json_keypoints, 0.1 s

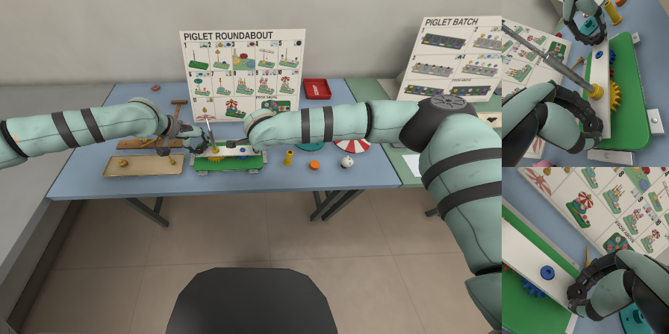R 549 -9 55, 0 1 -100, 100 -4 0, 20, tips 12 23 104, 20 56 105, 5 55 105. L 538 182 55, -1 1 -100, -63 78 2, 20, tips 12 -24 104, 21 -56 105, 6 -56 106. Base. Head 1 46. Camera 172 3 516, 54 1 -84, 2 -100 0
{"right": {"points": [549.1, -9.9, 174.7, 529.0, -8.3, 54.7, 568.6, -9.8, 54.6], "thumb": [11.8, 23.2, 104.1], "index": [20.0, 55.8, 105.1], "middle": [5.3, 55.2, 104.9]}, "left": {"points": [538.8, 180.2, 174.7, 525.3, 197.4, 55.0, 550.5, 166.4, 54.4], "thumb": [11.9, -23.5, 104.0], "index": [20.6, -55.8, 104.8], "middle": [5.7, -56.4, 105.7]}, "base": [0.0, 0.0, 0.000], "head": [0.017, 0.803]}

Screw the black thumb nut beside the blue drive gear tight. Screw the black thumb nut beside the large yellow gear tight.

{"right": {"points": [548.2, -8.6, 175.7, 535.8, -7.8, 55.7, 560.3, -9.0, 55.7], "thumb": [14.6, 35.6, 100.8], "index": [19.1, 49.5, 103.3], "middle": [5.0, 50.1, 102.7]}, "left": {"points": [538.8, 180.4, 174.8, 532.3, 192.1, 54.9, 544.0, 169.7, 54.8], "thumb": [12.4, -35.0, 101.0], "index": [18.8, -50.0, 103.3], "middle": [5.0, -49.1, 102.8]}}
